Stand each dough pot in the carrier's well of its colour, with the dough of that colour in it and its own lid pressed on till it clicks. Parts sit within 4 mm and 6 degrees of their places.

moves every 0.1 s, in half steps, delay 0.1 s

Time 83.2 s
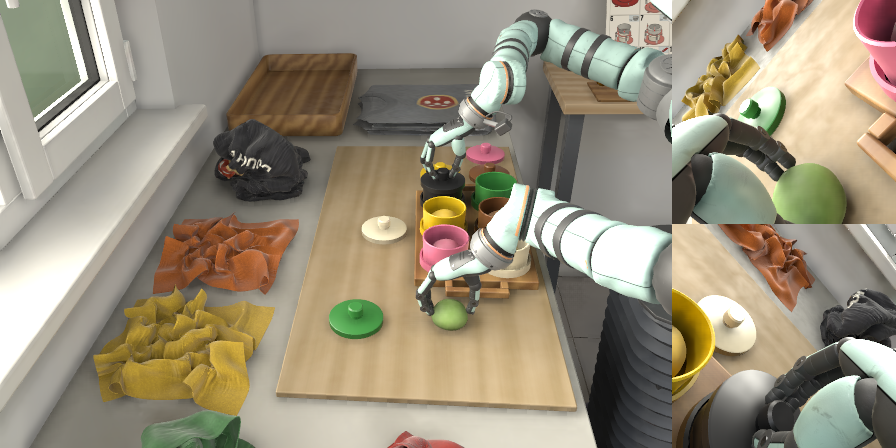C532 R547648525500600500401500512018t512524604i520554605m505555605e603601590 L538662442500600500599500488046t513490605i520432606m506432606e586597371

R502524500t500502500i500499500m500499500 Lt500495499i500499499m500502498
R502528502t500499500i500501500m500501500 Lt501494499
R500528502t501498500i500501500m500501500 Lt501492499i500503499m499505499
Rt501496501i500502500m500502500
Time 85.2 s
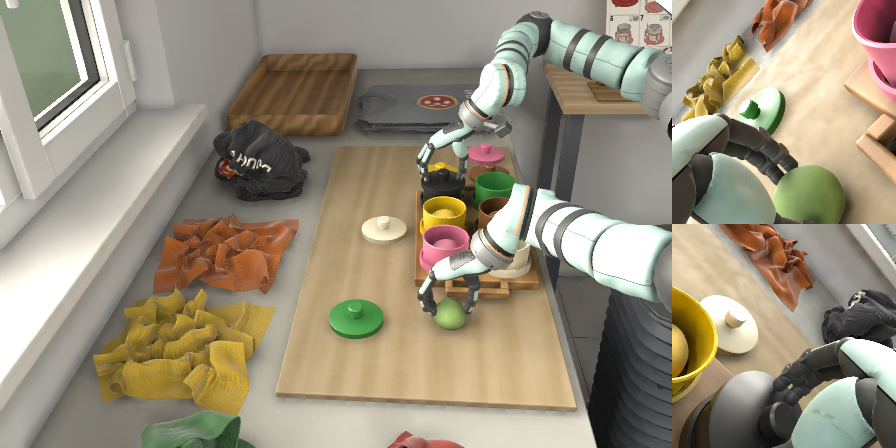C532 R547649525500600500401500512047t513510604i520570605m506568605e602602590 L538662442500600500599500488039t512487605i520435605m505435606e586598372

Rt500505500i500497500m500498500
Rt500509500i499495500m500496500
Rt500511500m500495500
hold
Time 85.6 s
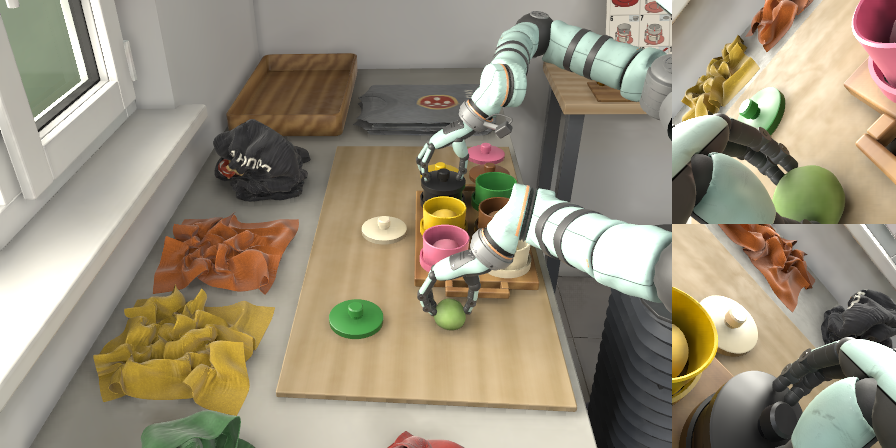C532 R547649525499600500401499512046t513510604i520570605m506567605e602602590 L538662442500600500599500488039t512487605i520435605m505435606e586598372

R502528504i500494500
Rt500509499i500493500m500497500
Rt500509499i500493500m500497500
hold
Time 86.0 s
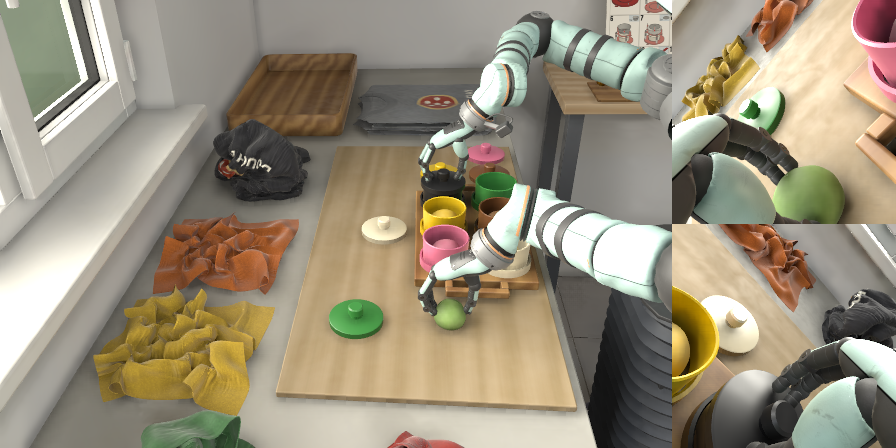C532 R547649525500600500401500512037t513516604i520569605m505563604e602602590 L538662442500600500599500488038t512486605i520435605m505436606e586598372

hold
Ri499493500
Rt500501501i499494500m500501500
Rt500498501i500495500
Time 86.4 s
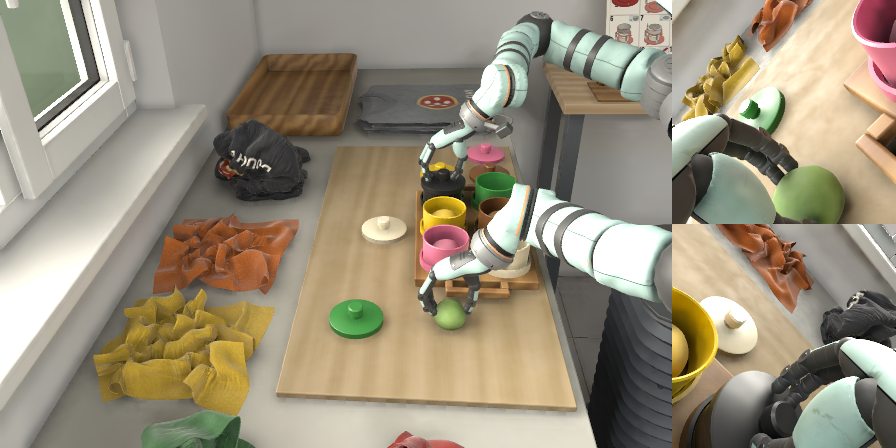C532 R547649525498600500401498512030t513521603i520567605m505561604e602602590 L538662442500600500599500488038t512487605i520435605m505436606e586598372

R502522504i500495500m500502500 L498492502
R502506504t500494502i500497501m500504501 L500470504
R502486504t500490502i500501501m500506501 L503446510500502500500t501493499i499504500m500506499
R504466502t500489501i499503500m500507501 L513424527500506500500
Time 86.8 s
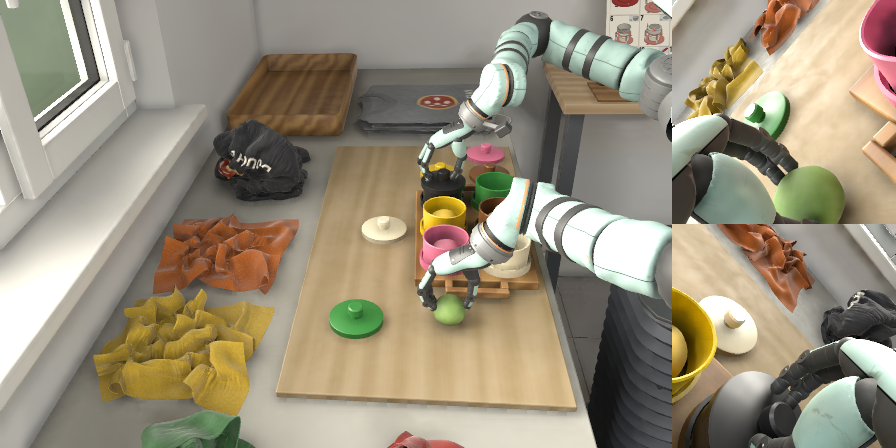C532 R546649525500600500401500512033t513519604i521566605m505563605e603602591 L537658443500600500599500488038t512486605i520436605m505436606e586596372

R513452507500494500500t500499500i500496499m500498500 L524412548500506502500
R529452525500482500500t500507499i500496499m500497499 L532422565500506502500
R544464545500474500500t500502500i500499500m500499500 L538438580500506500500
R553486560500470500500t500502500i500498500m500497500 L538454588500506498500
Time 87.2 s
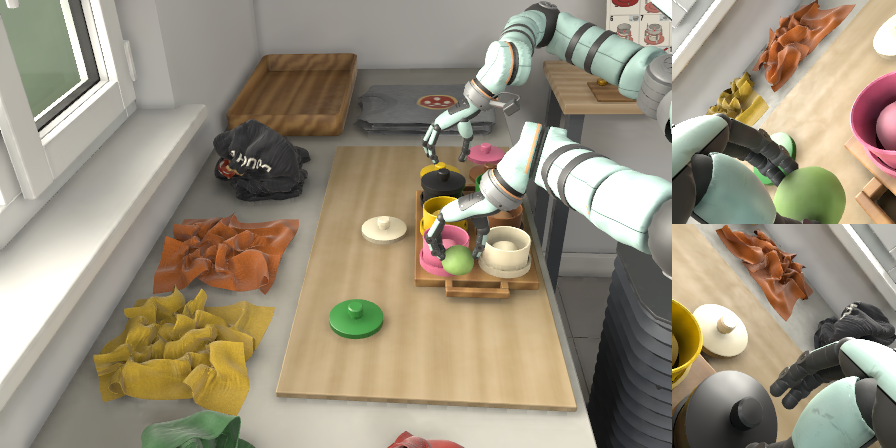C532 R550639529500600500400500503035t513516604i520564605m505564605e607598594 L543641454499600500599501483038t513487605i519437606m505437606e585588377

R558502566500468498500t500502500m500498500 L539464592500508498500e471464576
R558512564500468498500t500499500i500500501m500500501 L541472594500508500500
R557518562500468500500t500501500i499500500m500499500 L541480596500506500500
R557524562500468500500t500505500i500498500m500498500 L541486596502506500500
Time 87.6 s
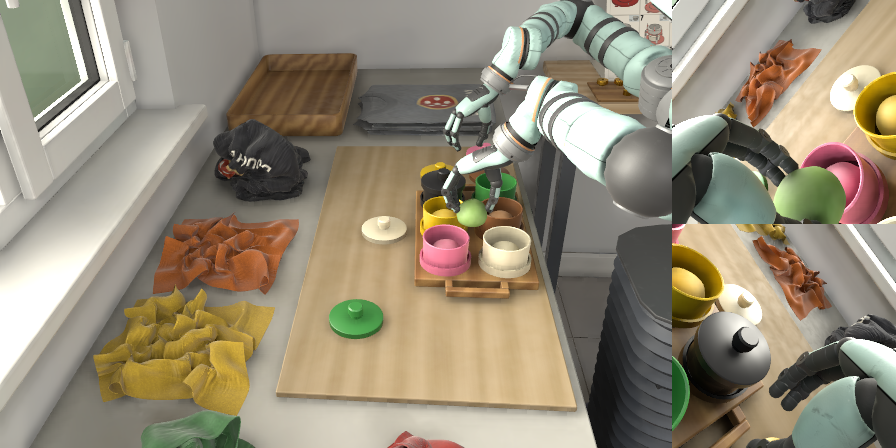C532 R563641543500600500402500479034t513517604i520564606m505563605e629597606 L551634475500600499598500478037t513487605i519437606m505437606e579580393

R557530560500468498500t500501500i500498500m500499500 L543490596502506500500t499492499
R553536554502468498500t500499500 L543496594502506500500
R543536545502472500500 L541502594502508500500
R527534527500480500500 L541508594502508500500
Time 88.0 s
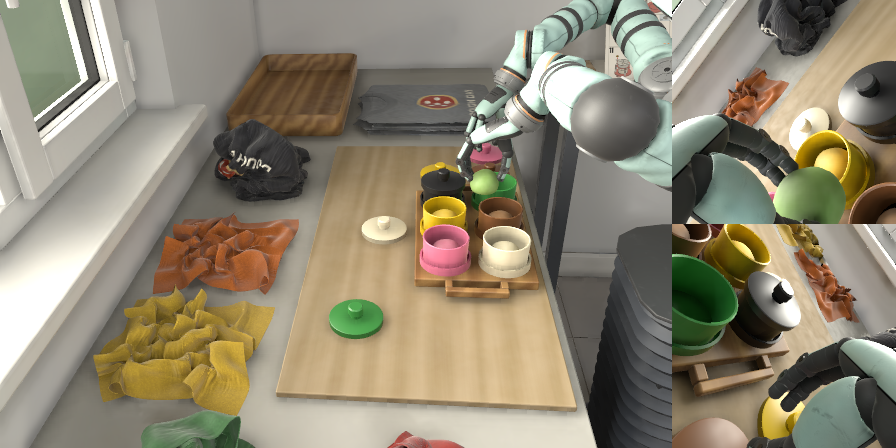C532 R575648556500600500410500456032t513518604i520562606m505562605e653592609 L560633497500600499597500474037t512487605i519437606m505437606e576574415

R514528513500488500500 L541514592502506500500
R504514504 L538522588502506500500
R502502500500498498500 L535528576502506502500
L524534550502506502500
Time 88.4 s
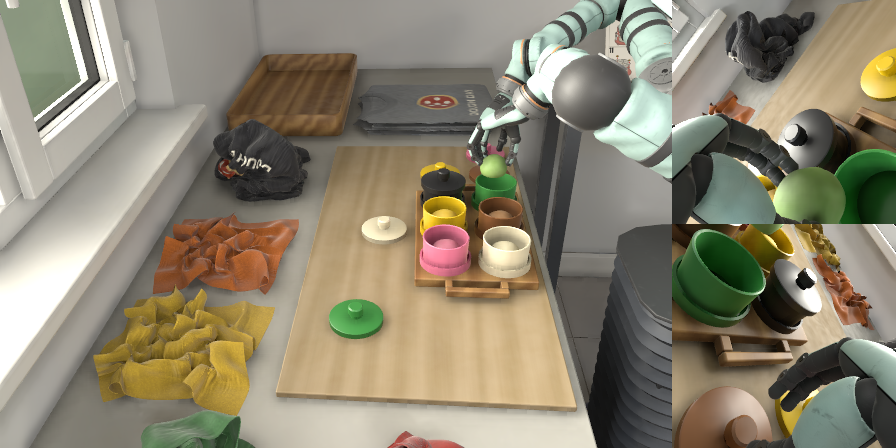C532 R577653559500600500414500449033t513516604i520562606m505562605e658591608 L569637518500600499595500469037t512487605i519437606m505437606e577575436

L513532523
L505516506
L502504498
hold
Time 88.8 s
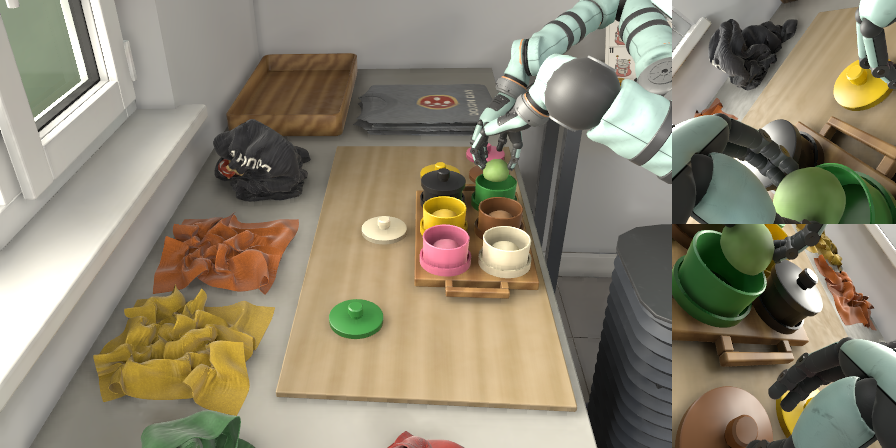C532 R577653559500600500414500449033t513516604i520562606m505562605e658591608 L571643523500600500595500467037t512487605i519437606m505437606e578578445

R502498498
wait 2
R502498496 L502496496
L503496494
hold
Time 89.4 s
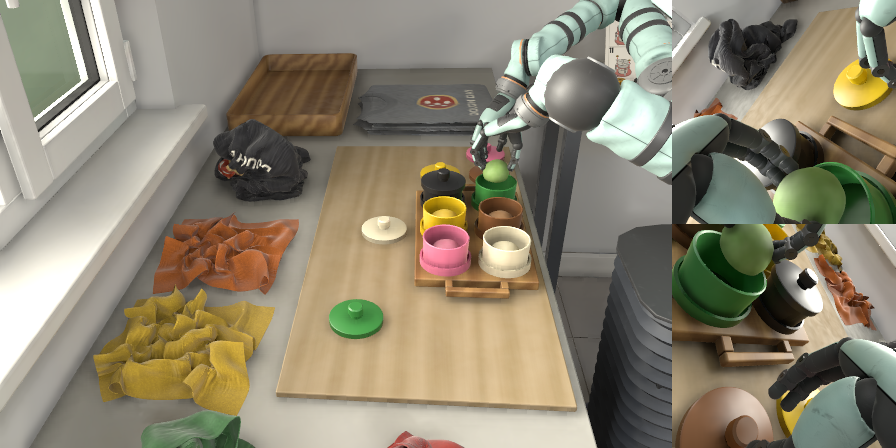C532 R577653559500600500414500449033t513516604i520562606m505562605e657591609 L571643523500600500595500467037t512487605i519437606m505437606e578579444

hold
hold
R502516498 L502512500
R502536498t500502500i500496500m500497500 L502524500
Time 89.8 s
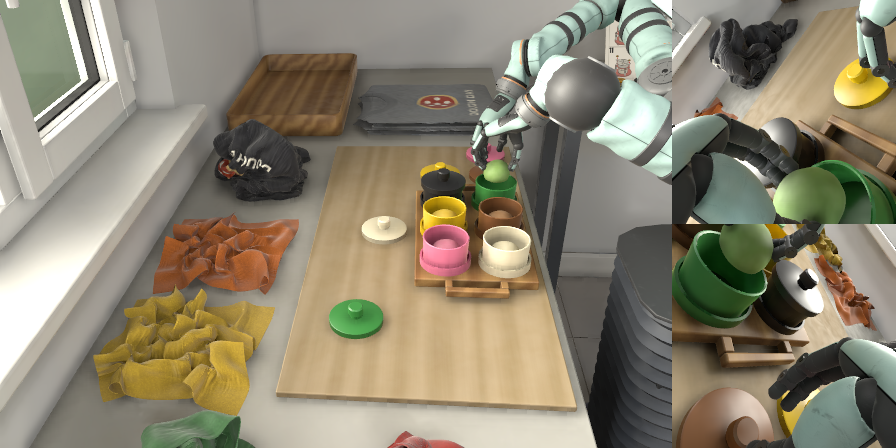C532 R577654559500600500414500449033t513516604i520562606m505562605e657591609 L572643522500600500595500467037t512487605i519437606m505437606e578578444

R502540498t500508500i500490500m500491500 L500528500
R502536498t500511500i500488500m500488500 L500528500t500494500i500502500m500504499
R502522498t500511500i500493500m500494500 L502518498t500498500i500501500m500501500
R502508498t500499500i500498499m500497499 Lt500501500i500499500m500499500
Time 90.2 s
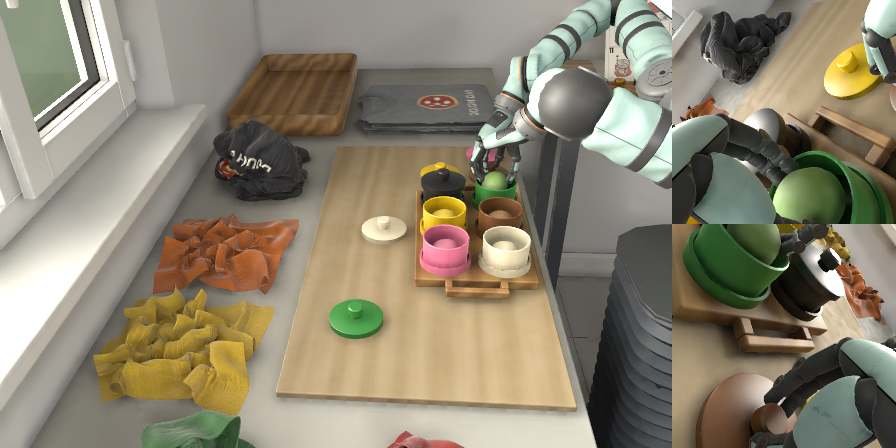C532 R577663559500600500414500449019t513523605i520554606m506554606e655593609 L571650523500600500595500467037t512487605i519437606m505437606e576582446

Rt500503499i499497499 L502498498t500501500i500498500m500498500
Rt501507497i499495498m500496498 Lt500502500i500498500m500498500
Rt501510497i499495498 Lt500504500i500495500m500495500
Rt501511498i499494499m500496499 L502496498t501496500i501504500m500504500
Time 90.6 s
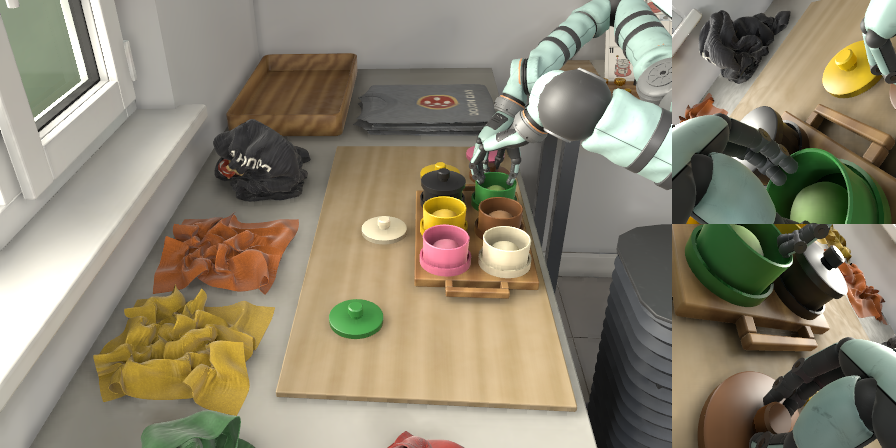C532 R577663559500600500414500449018t513522604i520553605m506553605e654594609 L571650523500600500595500467041t512488605i519435606m505435606e576583446

Rt501510498 L502490498t501489500i501511500m500511500
L502484498t501487499i500512499m500513499
L502486498t500489499i500507499m500507499
Lt500495499i500504499m500504499
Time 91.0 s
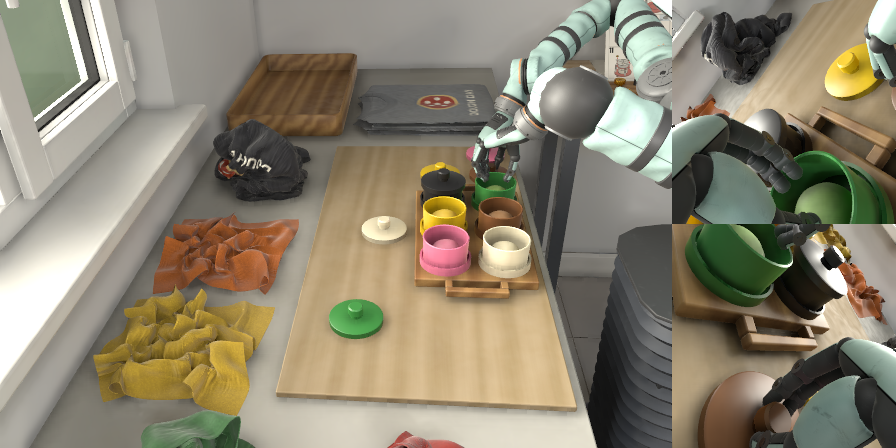C532 R577663559500600500414500449018t513522604i520552606m506553605e654594609 L571649523500600500595500467023t513480605i520444605m506444606e576582446

Lt500497500i500502500
Lt500502500i500499500m500501500
Lt500498500i499501500m500502500
L502500498t500499500i500501500m500501500
L503512492t500498500i500501500
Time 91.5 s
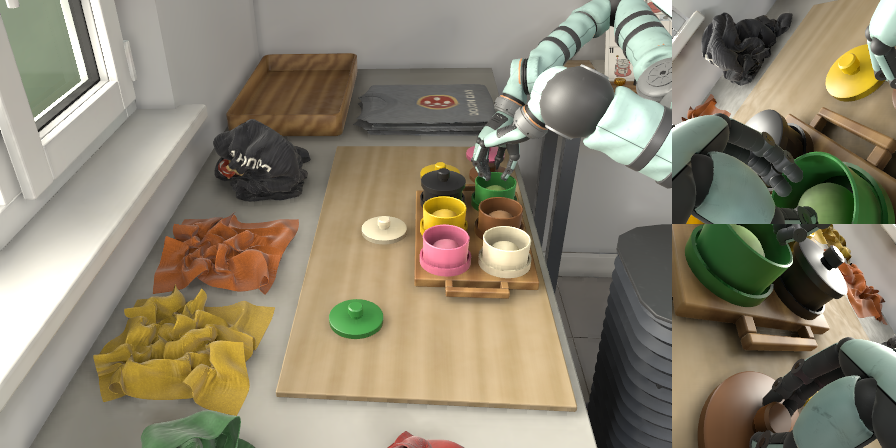C532 R577663559500600500414500449018t513522604i520552606m506553605e654594609 L571648523500600500595500467017t513476604i520446605m505447605e577581445

L505524487t500494499i500503500m500503499
L503520492t499500500i500499500m500501500
L502512498t500497499i500502499m500502499
L500504502t500502501i500499501m500498501
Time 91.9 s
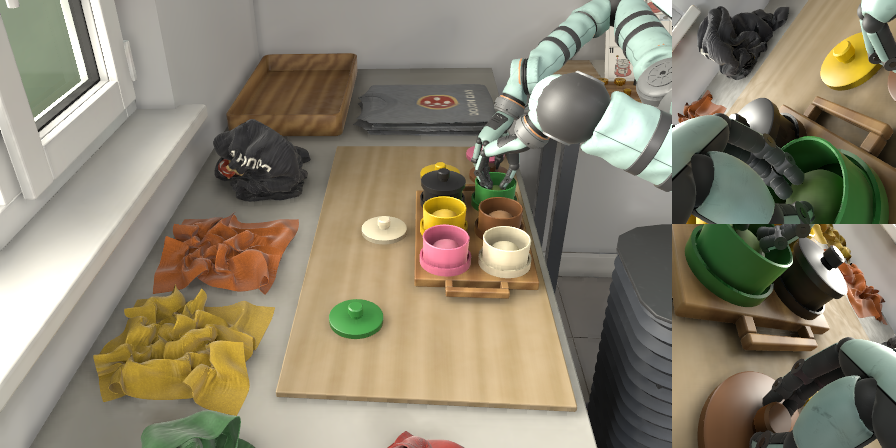C532 R577663559500600500414500449018t513522604i520552606m506553605e654594609 L572653521499600500594501467012t513473604i520447605m505449604e576583445

L501502506i500500501
L501500508t500499500i500499500m500499501
L501500508t501495499i500502499m500501500
hold
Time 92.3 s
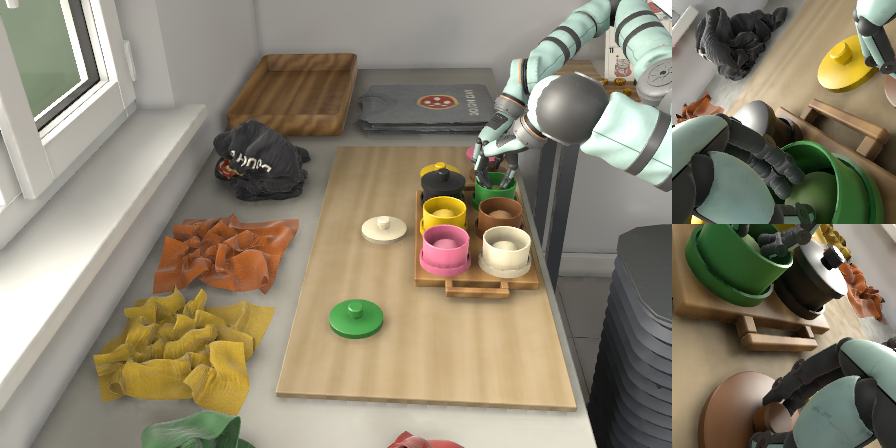C532 R577663559500600500414500449018t513522604i520552606m506553605e654594609 L572653523500600500595500467014t512474604i520447605m505449605e576584447

L502496500t501497499i500501500
L502482498t500500499i500498500m500499500
L500470498t500505500i500495500m500495500
L502476498t500508501i500494501m500493501
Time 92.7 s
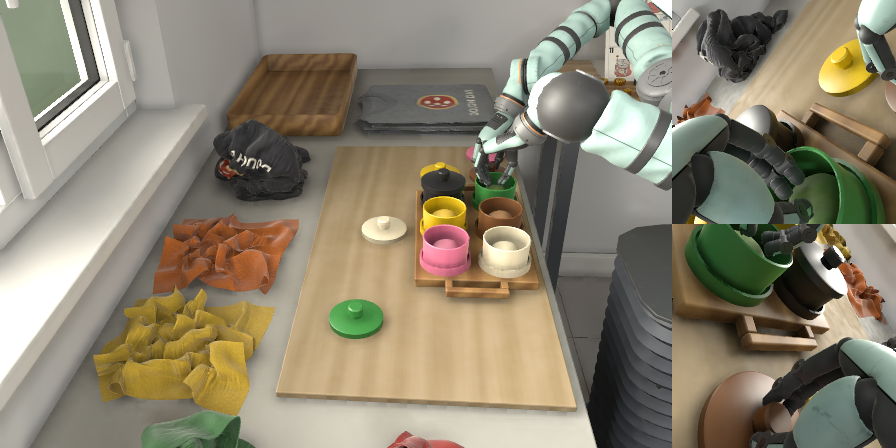C532 R577663559500600500414500449018t513522604i520552606m506553605e654594609 L572651523500600500594500467011t513471603i520447605m505449605e576584447

Lt500507501
hold
Li500499500m500498500
L500494498t500502501i500499500m500498500
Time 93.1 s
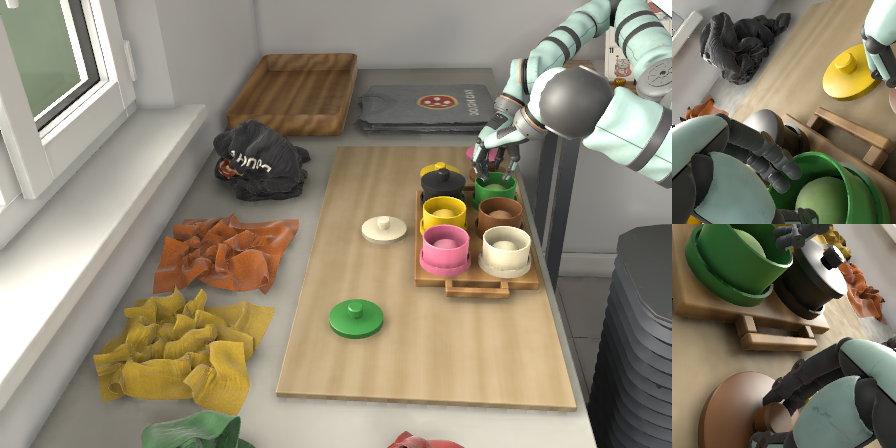C532 R577663559500600500414500449018t513522604i520552606m506553605e654594609 L572649523500600500594500467023t513479604i520442606m505443605e577582446

L498476498500504500500t500505501i500496500m500495500
R502496498 L492458497500510500500t500504500m500496500
R502476496502504500500 L468456488500520500500
R497452492500508500500 L441462481500528500500
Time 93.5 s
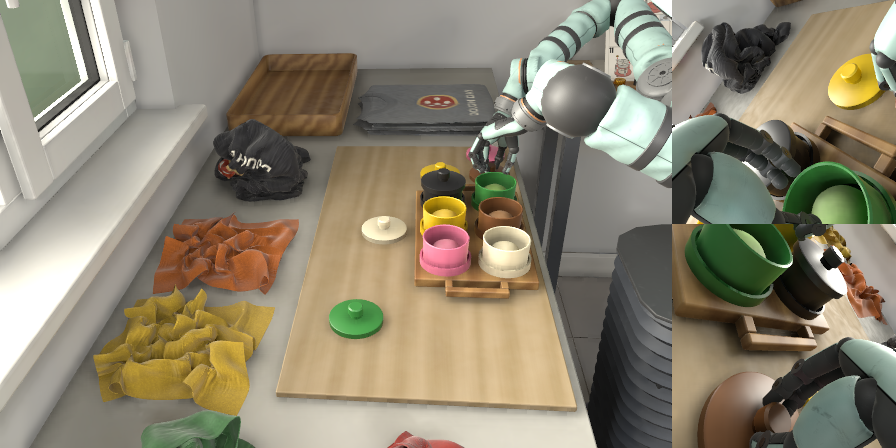C532 R577663559500600500414500449018t513522604i520552606m506553605e654594609 L570644523500600500592500462031t513483605i520439606m505438605e576580444

R485432474500516500500 L423476475500532500500
R477422454500522500500 L418488473500534500500
R469426437500524500500 L416496473500536500500
R467436423500526500500e401520493 L416502473500536500500
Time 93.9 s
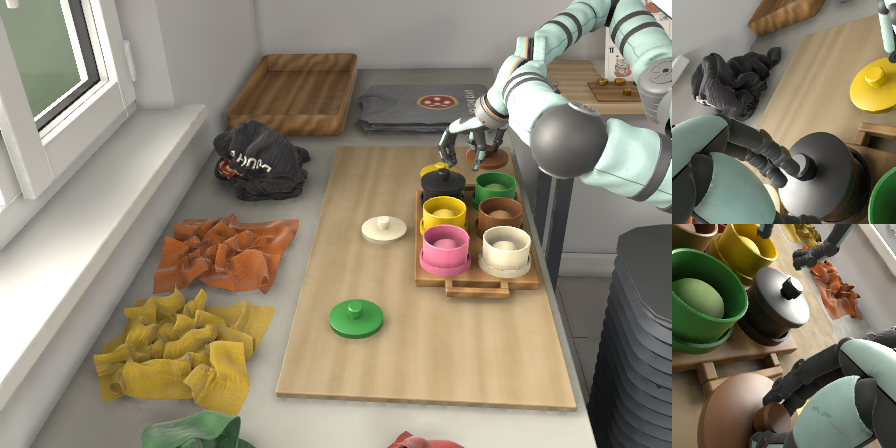C532 R573648552500600500408500461018t513522604i520552606m506553605e652593609 L552639518500600500580500440032t513483604i520438606m505438605e570588431

R468450413500526502500 L416508473500534502500
R473460404500526502500 L418512473500534502500
R482468399500526500500 L420516473500534502500
R490476396500526500500 L423522475502536502500
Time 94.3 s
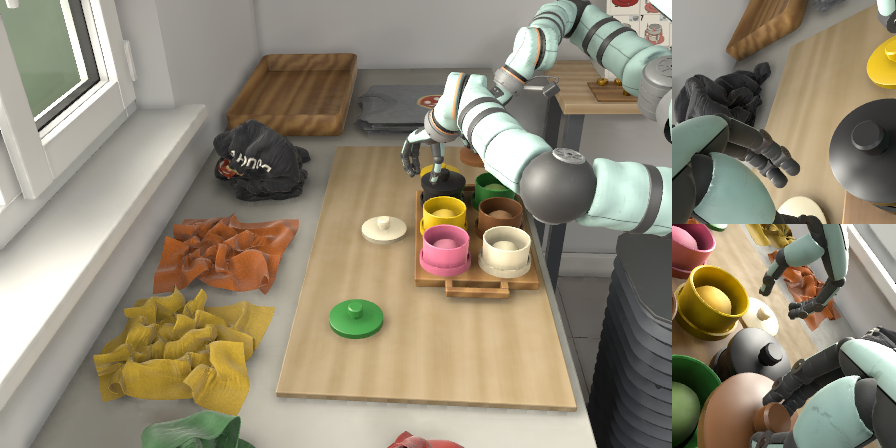C532 R566638532500600500402500480018t513522604i520552606m506553605e627597605 L533642513500600499562499421032t513483604i520438606m505438605e567600423

R498486396500526500500 L429530478500534500500
R508494396498526500500 L439536481500532502500
R517506401498526502500 L462538486500524502500
R520518409500524502500 L483534492500516502500
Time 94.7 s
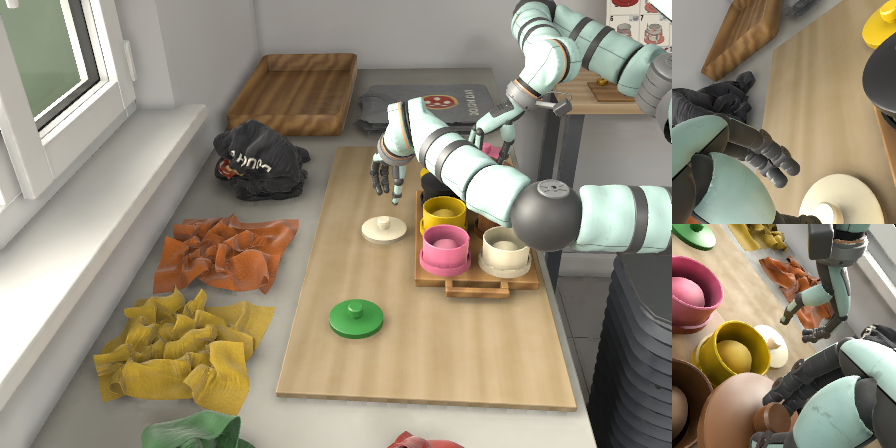C532 R566636510500600500400500500018t513522604i520552606m506553605e602591587 L518650508501600500540500409032t513483604i520438606m505438605e565611425

R519528437500518500500 L498518496
R512530466498510500500 L502502498
R507518487498504500500
R504504500498502500500
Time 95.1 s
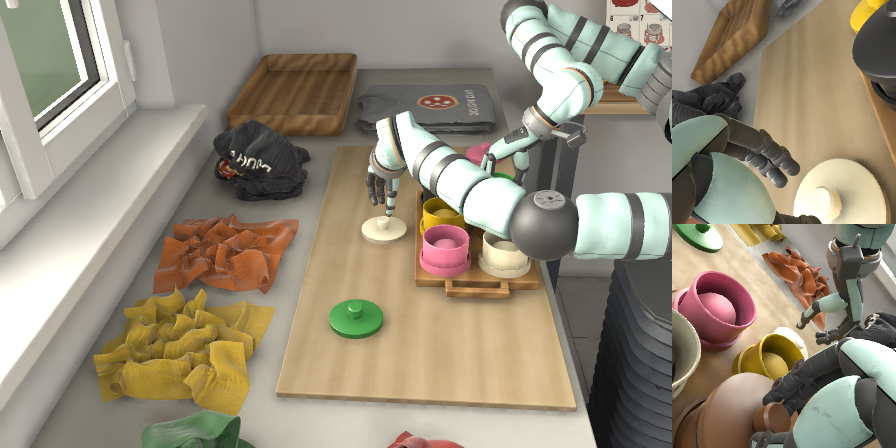C532 R569643498500600501401500511018t513522604i520552606m506553605e592586569 L517654508500600500536500407032t513483604i520438606m505438605e565615426

R502498502t501510497i499494498m500497499
hold
hold
hold
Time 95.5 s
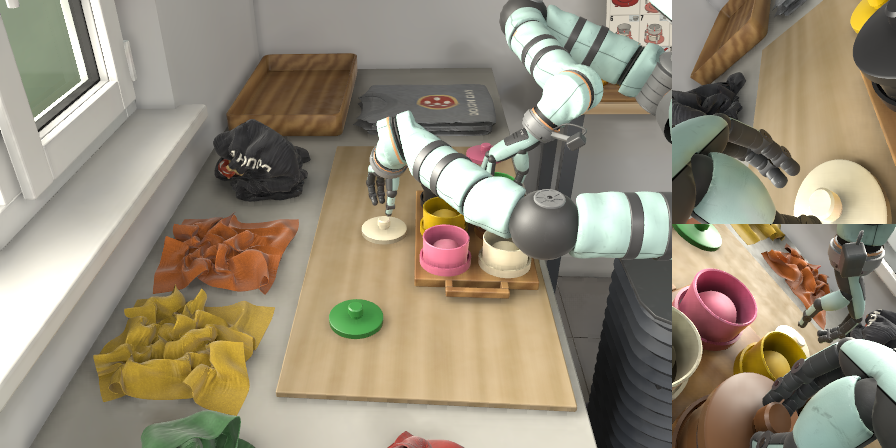C532 R569643498500600500401500512018t513523604i520552606m506554605e591587569 L517654508500600500536500407032t513483604i520438606m505438605e565615426

Rt501507499i499496499m499498500 L504496500
hold
hold
Rm500498499
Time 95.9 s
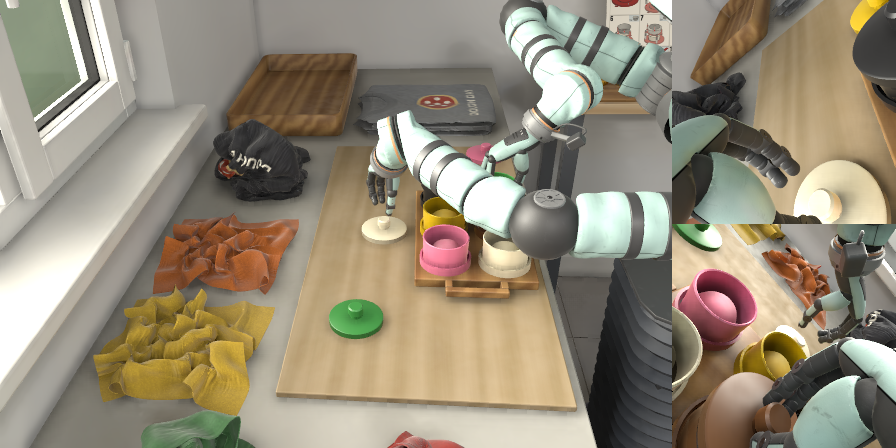C532 R569643498500600500401500512018t513522604i520553606m505554606e591587569 L517654508500600500536500407032t513483604i520438606m505438605e565615426

hold
hold
R504498498502500504500 L504516502
R504500498505500507500 L504534504t500497500i500504500m500503500
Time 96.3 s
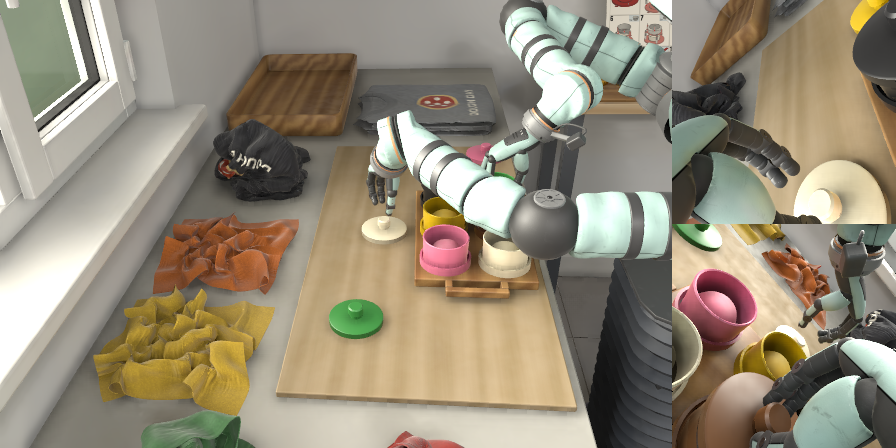C532 R569643498499600500401499512018t513523605i520553606m505554606e591587569 L517654508500600500536500407032t513483604i520438606m505438605e565615426

R502508498505500506500 L502538502t500491500i500510500m500509500
R502516498504500504500 L502534500t500492500i500508500m500508500
R502518500 L504524500t500494499i500503499m500502499
R502518500 L504508498t501491498i499504498m500503498
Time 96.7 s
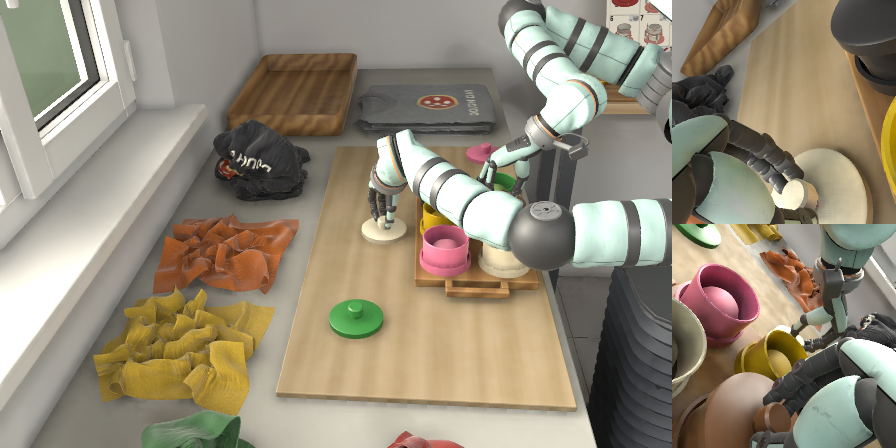C532 R569646498496600504401495512018t513523605i520553606m505554606e590587566 L517663509500600500536500407020t513478605i520445606m505445605e566620427

R502516500 L502502498t501490497i499504498
R504516500t501505499i500496499 L502500500i499505499m500504499
R502522500t500502500i500499500m500499500 Lt501493498
R502526500t500499500i500501500m500501500
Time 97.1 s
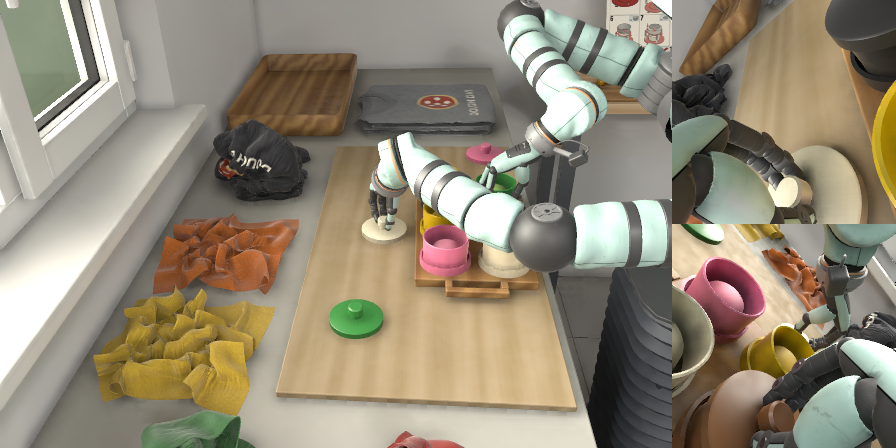C532 R569648498495600503401495512018t512523604i520553606m505554605e589589566 L517663509500600500536500407018t513475604i520445605m506444605e566621427

R500526500t500497501m500501500
R498526502t501496501i499501500m500501500
Rt501495501i500502500m500502500
Rt501491501i500508500m500505500
Rt502485501i500514499m500510499
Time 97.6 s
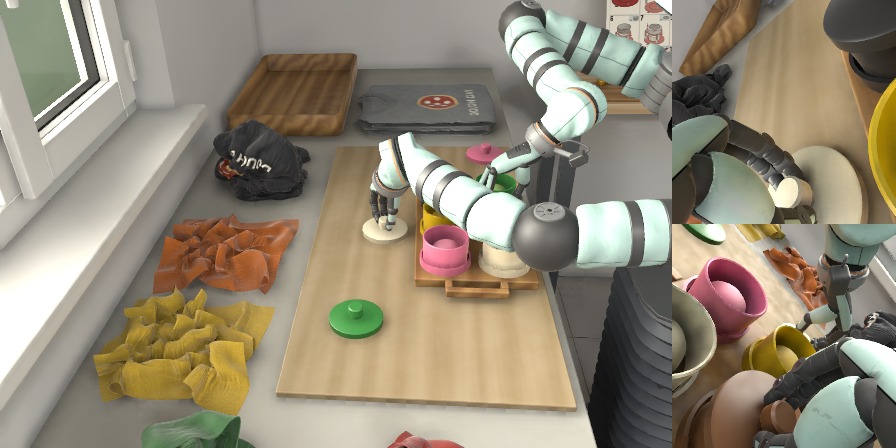C532 R569649497495600503401495512019t511524603i520554606m505557606e589590566 L517663508500600500536500407018t513476604i520446605m506445605e566621427

Rt502483501i500516499m500508499
R500524502t503481502i500515499m501507500
R502520502t503480502i500511499m501504500 L500496498
R502504502t503473502i499511499m501508500 L500476498
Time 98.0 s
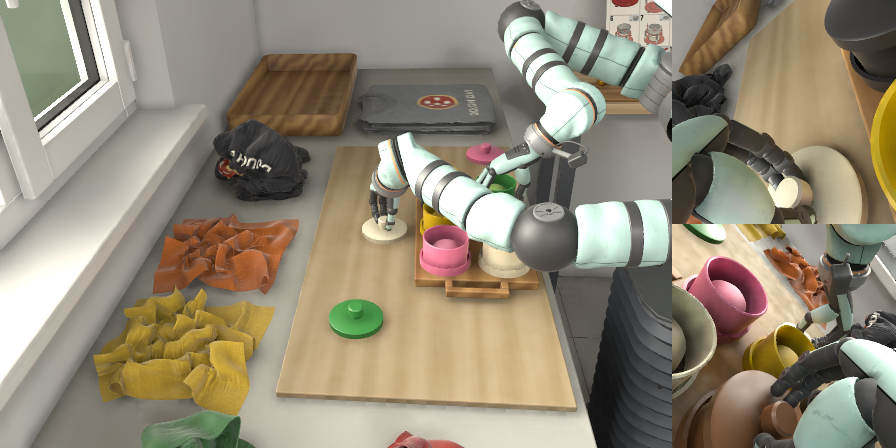C532 R569649497496600503401495512032t511521602i520567604m505565605e589590566 L517663509500600500536500407018t513476604i520446605m506445605e566621427

R502484502t504471501i500502501m500509500 L502452498
R506466501t503472500i500498501m500508500 L511426495
R505448506t500498500i501494501m500498500 L523406489
R496448535t498513501i500493501m500491501 L534404478
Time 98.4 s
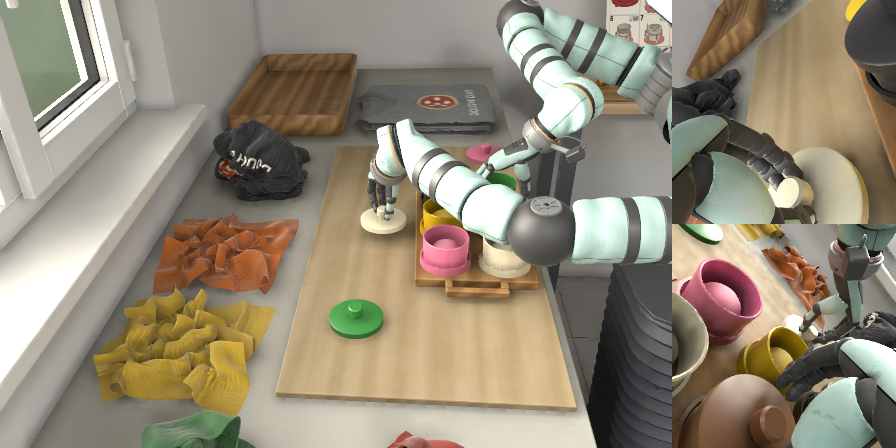C532 R568646498496600503401496512065t515496604i520573605m506573605e590587567 L517655508500600500536500407018t513476604i520445605m506445605e565616425

R484458570498500500500i500494500m500489500 L545414469e503450459
R476476591498500498500t498513500i500495500m500495500e549536595 L556430461
R473490598500500498500t499511500i500495500m500496500e555542590 L565444454
R473502598500500498500t500501500i500498500 L572460447
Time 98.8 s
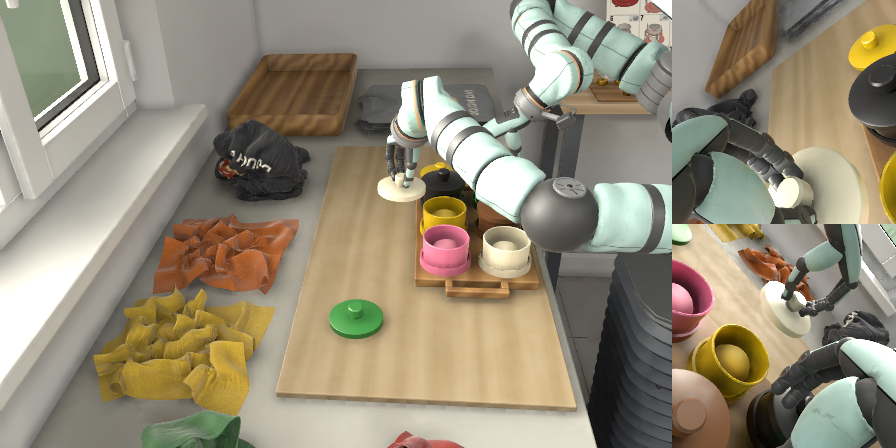C532 R565637511496600502401496511045t513508605i520566605m506564605e600587582 L527636502499600500536500407018t513476604i520445605m506445605e566605415

R475506596t500504500i500496500m500495500 L580474442
R477510595500502498500i500498500m500499500 L582488440
R475514596i500499500m500499500 L581500438t500492498
R475520596500500498500t500507499i500497499m500498499 L582512440
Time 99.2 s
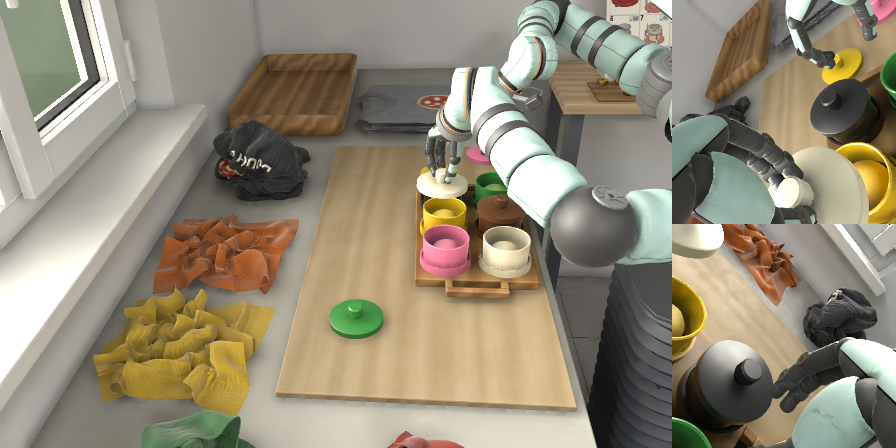C532 R559639533498600501401498512036t513513605i520562605m506561605e615594598 L543630490499600500536501407018t513476604i520445605m506445605e570600398

R477526593t500501500i500501500m500501500 L580524442
R478534587500500500500t500504500i500498500m500499500 L572536447
R479540577500500500500t500500501i500501501m500502501 L563544452
R486542552 L543546469
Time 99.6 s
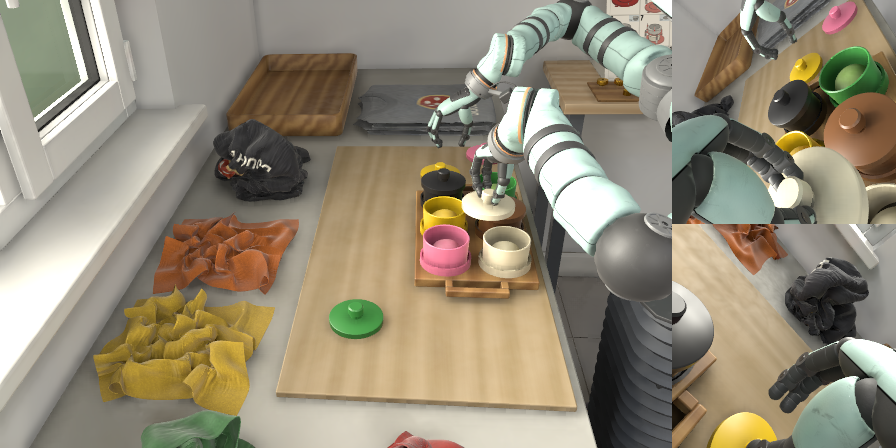C532 R553645554500600500401500512032t513516604i520561605m506561605e629598606 L560635477499600500536501407018t513476604i520446605m506445605e577600382

R495536525500500500500t500499500i500501500 L522540485
R499520508 L509522493
R500506500 L504506498
hold
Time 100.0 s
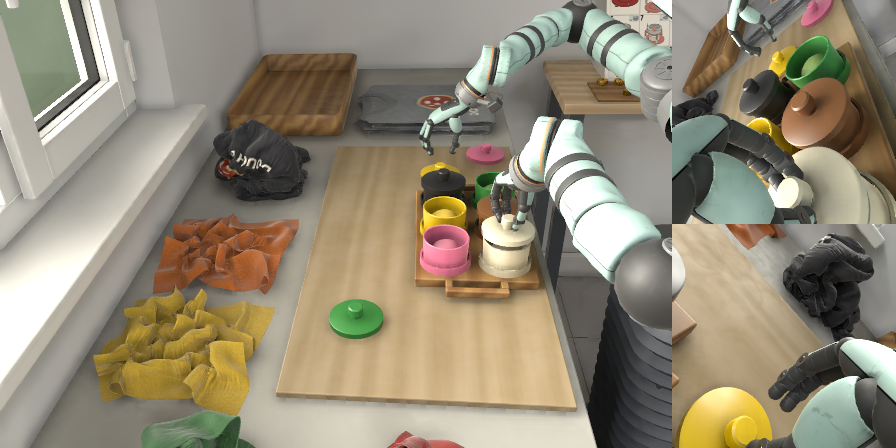C532 R551653562500600500401500511032t513517605i520562605m506562606e632601608 L566643473500600500536500407018t512476604i520446605m506445605e580603377

hold
hold
hold
L500498500
hold
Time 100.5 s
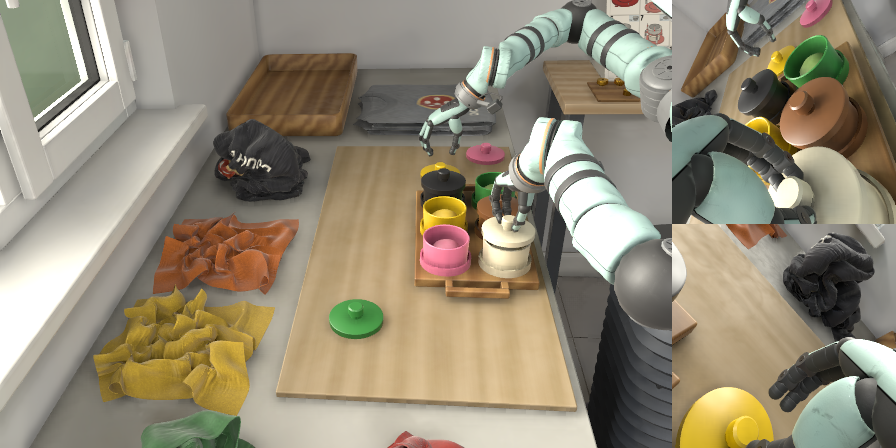C532 R551653562500600500401500512033t513516604i520562605m506562606e631601608 L566643473500600500536500407018t512476604i520446605m506445605e580603377

L500498498
hold
L502498500
hold
R502506500 L504504500
